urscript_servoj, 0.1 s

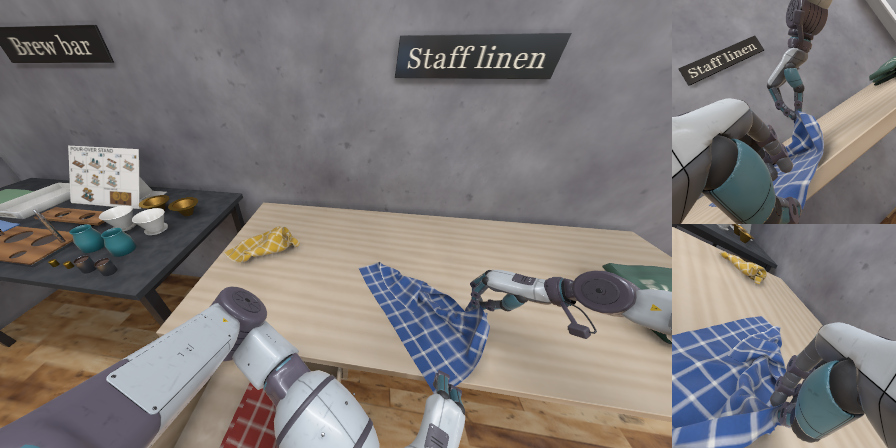R joints 107 77 -108 108 -69 23 142, 649 -343 902, 14 16 -98, 65 73 21, 0, tips 17 55 151, 32 66 154, 6 69 154. L joints 78 12 -122 123 -38 -100 101, 418 -199 830, 63 -27 -73, -68 28 -68, 32, tips 21 -32 153, 30 -84 155, 6 -84 154. Torso joints 484. Base. Head 9 35. Camera 200 13 1464, 81 12 -58, 15 -99 0
servoj([1.8672, 1.3433, -1.8901, 1.8883, -1.1986, 0.3968, 2.4753]) # right
rq_move(255) # right
set_thumb([0.017, 0.055, 0.151]) # right
set_index([0.032, 0.066, 0.154]) # right
set_middle([0.006, 0.069, 0.154]) # right
servoj([1.3627, 0.2056, -2.1243, 2.1471, -0.6548, -1.7526, 1.7573]) # left
rq_move(187) # left
set_thumb([0.021, -0.032, 0.153]) # left
set_index([0.030, -0.084, 0.155]) # left
set_middle([0.006, -0.084, 0.154]) # left
set_torso([0.484])
set_base([0.000, 0.000, 0.0000])
set_head([0.1488, 0.6189])

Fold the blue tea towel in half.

set_thumb([0.026, 0.086, 0.135]) # right
set_index([0.029, 0.044, 0.143]) # right
set_middle([0.007, 0.056, 0.148]) # right
servoj([1.3332, 0.2400, -2.1522, 2.1061, -0.7922, -1.6755, 1.7808]) # left
set_thumb([0.021, -0.031, 0.153]) # left
